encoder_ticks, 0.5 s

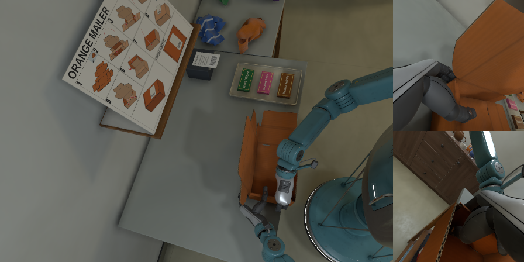R joints 45 9 -65 89 57 -57 -30, 388 112 807, 2 14 -99, 2 99 14, 4, tips 15 37 124, 20 54 124, 5 57 124. L joints 38 47 -65 92 122 -13 30, 489 96 842, -3 -99 -16, -90 -4 44, 60, tips 17 -9 125, 21 -84 125, 4 -85 125. Torso joints 304. Base. Camera 437 335 1906, 28 -35 -89, -94 -28 -18
2558,2147,1314,3060,2701,1396,1710,4,15,37,124,20,54,124,5,57,124,2480,2582,1313,3092,3435,1899,2388,60,17,-9,125,21,-84,125,4,-85,125,304,0,0,2048

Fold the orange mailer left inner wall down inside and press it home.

2546,2150,1315,3081,2661,1397,1758,0,19,70,106,19,32,113,5,48,120,2471,2572,1332,3079,3440,1859,2362,59,12,-9,125,21,-84,125,4,-83,125,304,0,0,2048
